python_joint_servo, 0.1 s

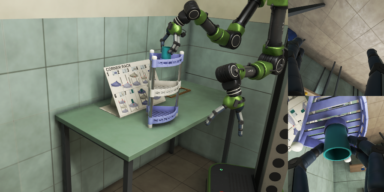R joints -45 30 93 -35 -93 -102, 563 186 402, 22 33 -92, -81 59 1, 42, tips 0 -29 145, 12 30 147, -12 30 146. L joints 50 -15 110 -27 -105 -44, 244 489 147, 22 24 -95, -97 -8 -25, 126, tips 0 75 145, 12 -74 147, -12 -74 147. Torso joints 734. Base. Camera 360 1624 660, 20 -92 -34, -97 -23 5
right.servo_j([-0.784, 0.528, 1.625, -0.617, -1.627, -1.779])
right.gripper.move(0.042)
right.move_thumb(0.000, -0.029, 0.145)
right.move_index(0.012, 0.030, 0.147)
right.move_middle(-0.012, 0.030, 0.146)
left.servo_j([0.878, -0.261, 1.919, -0.465, -1.834, -0.771])
left.gripper.move(0.126)
left.move_thumb(0.000, 0.075, 0.145)
left.move_index(0.012, -0.074, 0.147)
left.move_middle(-0.012, -0.074, 0.147)
torso.move(0.734)
base.move(0.000, 0.000, 0.000)

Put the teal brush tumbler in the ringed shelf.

right.servo_j([-0.784, 0.526, 1.619, -0.617, -1.620, -1.776])
right.gripper.move(0.028)
right.move_thumb(0.000, -0.011, 0.140)
right.move_index(0.012, 0.014, 0.143)
right.move_middle(-0.012, 0.014, 0.142)
left.servo_j([0.877, -0.261, 1.918, -0.466, -1.835, -0.770])
